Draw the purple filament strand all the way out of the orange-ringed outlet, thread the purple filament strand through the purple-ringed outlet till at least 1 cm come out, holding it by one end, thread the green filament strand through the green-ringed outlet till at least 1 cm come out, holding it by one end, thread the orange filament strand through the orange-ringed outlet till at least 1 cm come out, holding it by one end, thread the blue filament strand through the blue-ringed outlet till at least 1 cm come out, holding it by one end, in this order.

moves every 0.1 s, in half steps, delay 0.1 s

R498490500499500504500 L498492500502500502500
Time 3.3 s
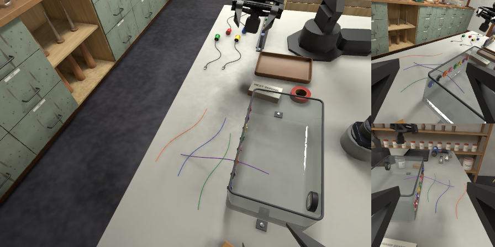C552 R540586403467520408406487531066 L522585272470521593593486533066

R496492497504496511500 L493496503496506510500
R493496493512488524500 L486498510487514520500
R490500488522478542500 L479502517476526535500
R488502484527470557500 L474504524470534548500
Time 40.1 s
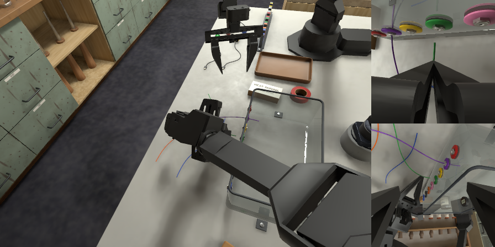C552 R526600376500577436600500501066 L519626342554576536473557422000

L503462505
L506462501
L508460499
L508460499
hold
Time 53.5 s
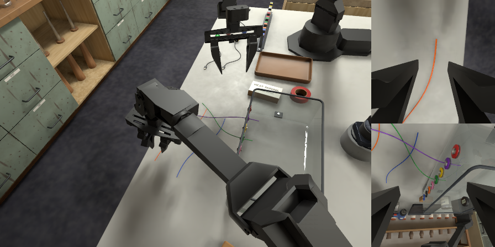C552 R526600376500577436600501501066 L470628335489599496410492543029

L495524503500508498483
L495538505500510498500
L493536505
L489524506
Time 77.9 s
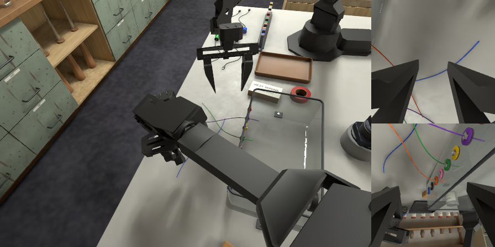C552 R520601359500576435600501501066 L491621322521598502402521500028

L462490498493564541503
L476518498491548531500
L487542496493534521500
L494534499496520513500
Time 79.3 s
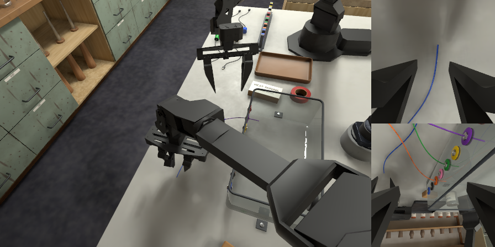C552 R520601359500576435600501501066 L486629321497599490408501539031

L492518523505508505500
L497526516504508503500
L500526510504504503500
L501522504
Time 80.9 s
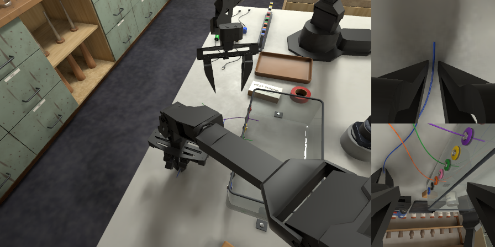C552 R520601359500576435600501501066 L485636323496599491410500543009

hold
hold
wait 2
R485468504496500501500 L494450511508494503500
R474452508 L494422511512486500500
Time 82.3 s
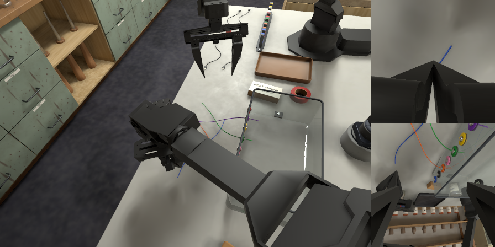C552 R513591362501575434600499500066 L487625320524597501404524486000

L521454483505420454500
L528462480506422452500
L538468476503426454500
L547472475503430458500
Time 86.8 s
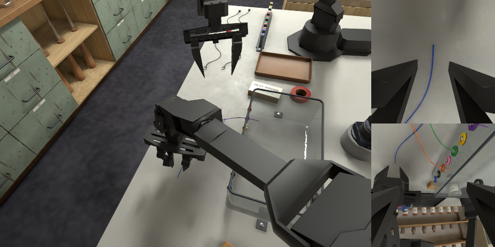C552 R513590362501575434600499501066 L485629321497599489408501538031

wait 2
L501502508502502502486
L504514513503502505481
L506524513
L506526511
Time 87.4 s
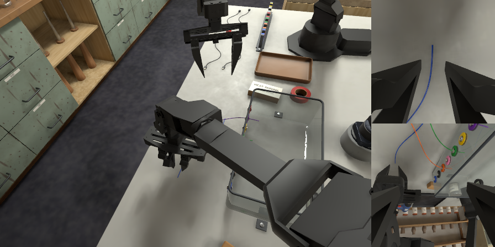C552 R513590362501575434600499501066 L485631321496599490408500538014

L503524507
L501520504
hold
L499502504
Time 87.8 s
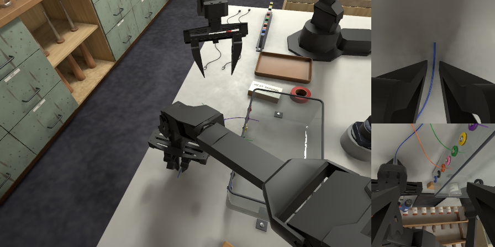C552 R513590362501575434600499501066 L486636322496599490408500539012

hold
hold
L497492504504500503500
L497484506506500503497
L497482506
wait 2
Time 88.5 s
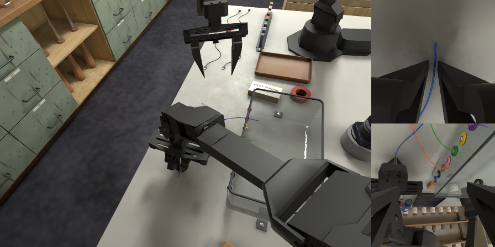C552 R513590362501575434600499501066 L486636322496599490408500539008

hold
L495482505503500505497
hold
hold
hold
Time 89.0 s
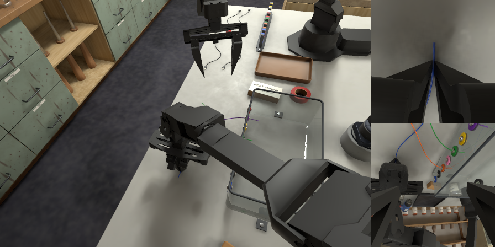C552 R513590362501575434600499501066 L486636322495599490408500539002

hold
L492456509507500505500
L494432511509502508500
L499422508509500506500
L503416505507500505500
L510422502
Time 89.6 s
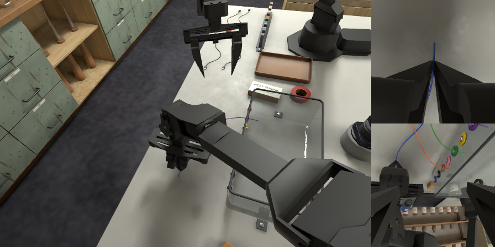C552 R513590362501575434600499501066 L486633322495599490408499539001

L512430502
L510440504
hold
hold
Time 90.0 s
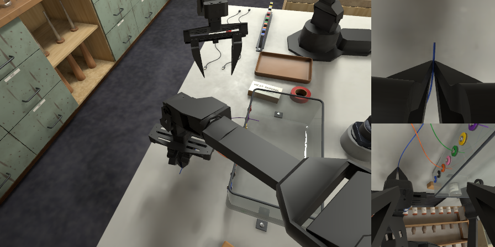C552 R513590362501575434600499501066 L488628321495599490408499539001

hold
L495468503506488499500
L492472501507476493500
L488470498510460487500
L485472493511450480500
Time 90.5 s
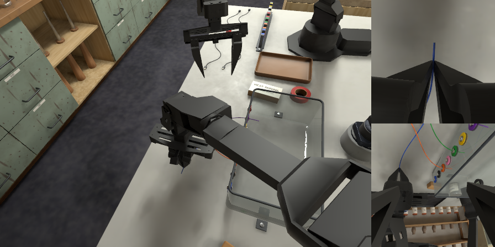C552 R513590362501575434600499501066 L489627321498600491406501535001

L488474488511438471500
L494470487512428465500
L505462483513420460500
L515458480513416456500
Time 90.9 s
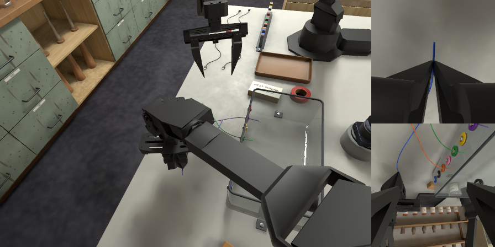C552 R513590362501575434600499501066 L488625319514599497401514504001

L524464478512414453500
L534470477510414451500
L540472480510416453500
L541476482507420457500
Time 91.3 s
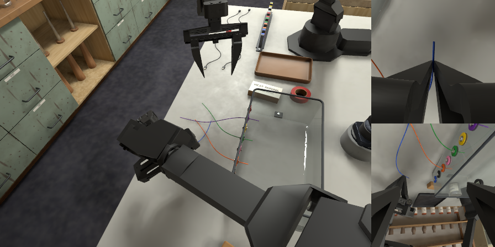C552 R513590362501575434600499501066 L492624314541590514422543454001

L541478484504428460500
L541478486503438466500
L543476487504452474500
L542476489505464483500
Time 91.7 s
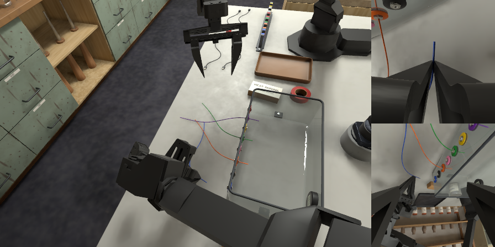C552 R513590362501575434600499501066 L500626311553579532459556429001

L535474494
L527472498506490499500
L516472501
L512472504
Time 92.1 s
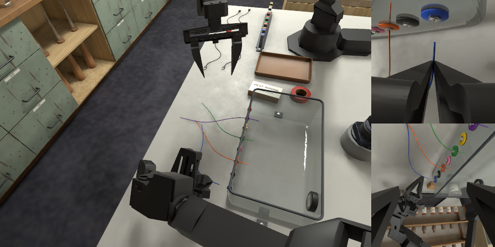C552 R513590362501575434600499501066 L506626309554575538472559424001

hold
hold
hold
hold
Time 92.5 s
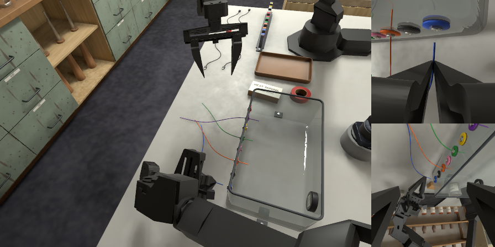C552 R513590362501575434600499501066 L507626308554575538472559424001

L504474503
L508474499
hold
L504474503
hold
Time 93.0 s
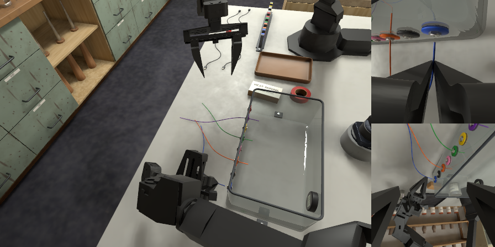C552 R513590362501575434600499501066 L508625308554575538472559424001

hold
L501474506
L503474507
L505474505
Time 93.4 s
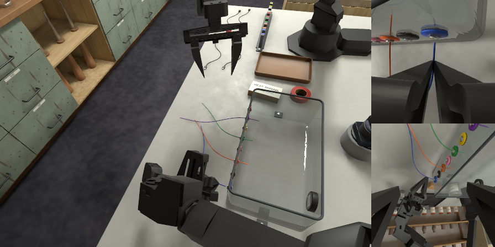C552 R513590362501575434600499501066 L509625307554575538472559424001

L510476504
L508476503
hold
hold
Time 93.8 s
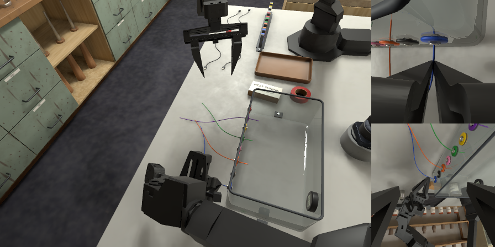C552 R513590362501575434600499501066 L510626307554575538472559424001

hold
L503476505
L508474501
L512474500
L512474500
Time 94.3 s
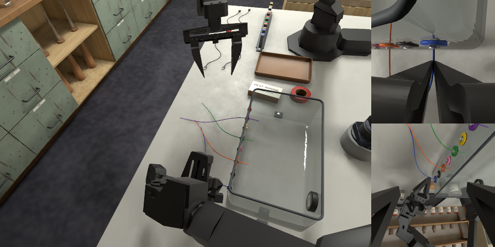C552 R513590362501575434600499501066 L511625306554575538472559424001

hold
L506476503505502505519
hold
hold
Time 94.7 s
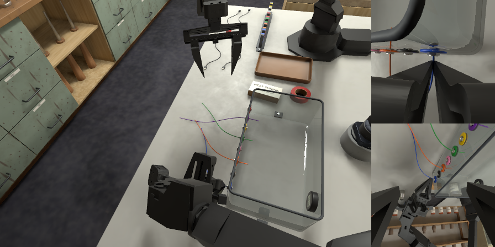C552 R513590362501575434600499501066 L512625306554575539472559424006

hold
L499476506
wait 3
L497478506
L491484507503502505500
L484492510502502502500
L477496515
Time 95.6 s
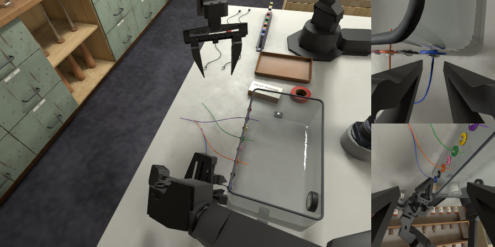C552 R513590362501575434600499501066 L513625306554575538472559425020

L477502519500504498500
L476500520501504496500
L478498521499506496500
L483494516
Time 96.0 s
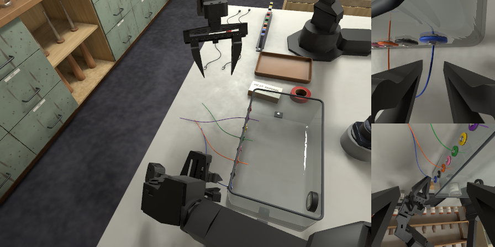C552 R513590362501575434600499501066 L510626308556574537472559425020

hold
hold
hold
L496490512
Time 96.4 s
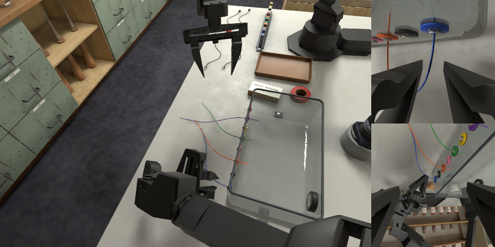C552 R513591362501575434600499501066 L508627308558574535471559424020

L497488516504500503497
hold
L498488514
hold
hold
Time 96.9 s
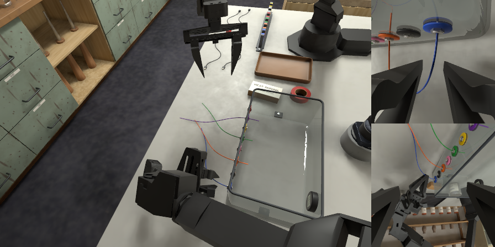C552 R513591362501575434600499501066 L509627309558574535471559424020

hold
L494488509504500503497
hold
L494488509504500503497
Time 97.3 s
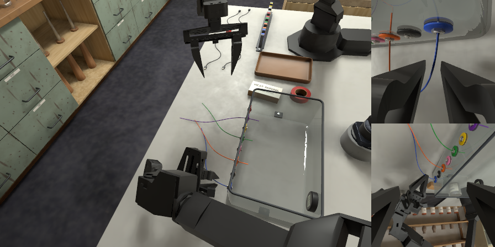C552 R513591362501575434600499501066 L509627309558574535471559424015

hold
L494490509504500503497
hold
L494490509504500503497
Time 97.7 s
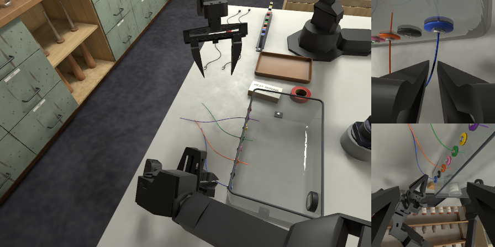C552 R513591362501575434600499501066 L509627309558574535471559424007

hold
L497486508
L504480503505500505500
L511472496
L515470492
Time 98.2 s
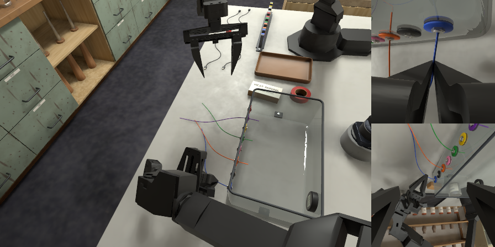C552 R513591362501575434600499501066 L509627309558573535472559424001

L515464492507500507500
L513468494
L511472494
hold
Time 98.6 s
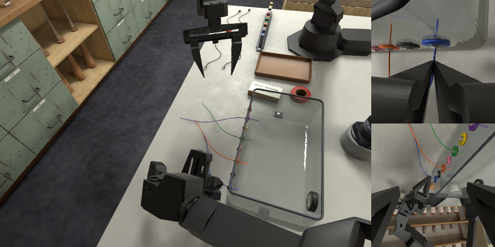C552 R513591362501575434600499501066 L512626307558573535471559425001

hold
hold
hold
L495476505505500505515
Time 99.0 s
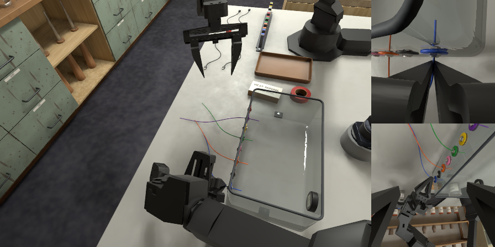C552 R513591362501575434600499501066 L513626306558573535471559425001

hold
hold
hold
hold
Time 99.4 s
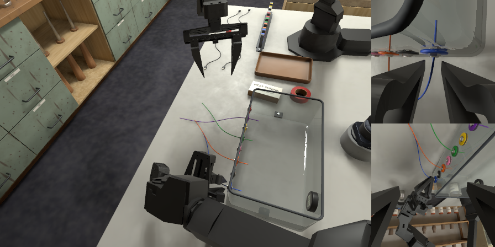C552 R513591362501575434600499501066 L513626306558573535471559425016

hold
L493476503
L482474501503500505500
L466468495504500503505
L448444483505500505500
L438426470507500507510
L437416453
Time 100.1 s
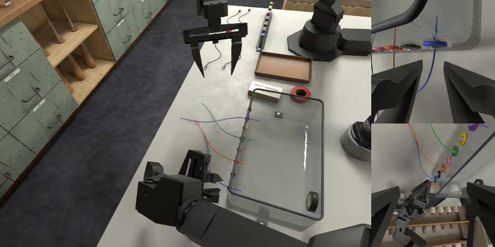C552 R513591362501575434600499501066 L508621304558573536471560425026

L437406439505500509506
L441398430
L443398424505500509506
L454406424
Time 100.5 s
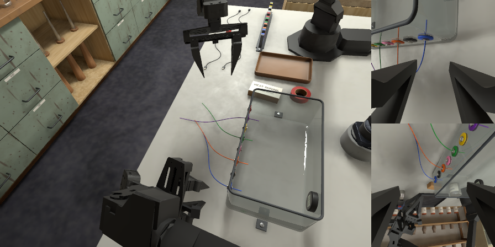C552 R513591362501575434600499501066 L500612295558573536471560425036

L463412429
L471422441503500509500
L477430452
L485444469
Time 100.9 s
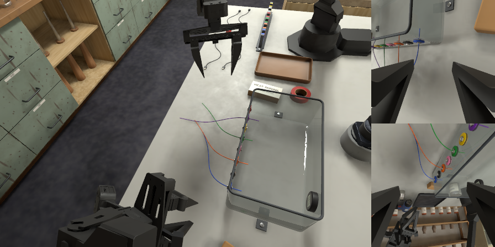C552 R513591362501575434600499501066 L495602283558573536471559425038

L490456484503500509503
hold
hold
hold
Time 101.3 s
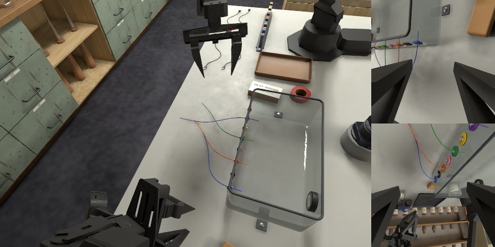C552 R513591362501575434600499501066 L494600281558573536471559425041

hold
hold
hold
hold
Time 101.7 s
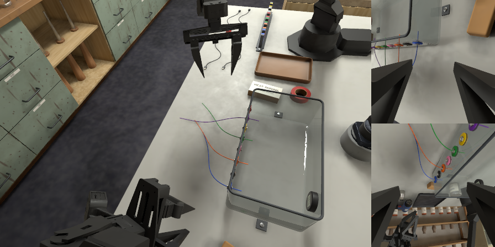C552 R513591362501575434600499501066 L494600281558573536471559425041

hold
hold
hold
hold
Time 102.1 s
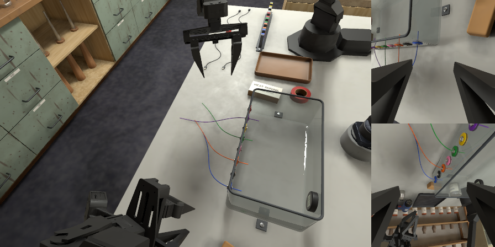C552 R513591362501575434600499501066 L494600281558573536471559425041

done
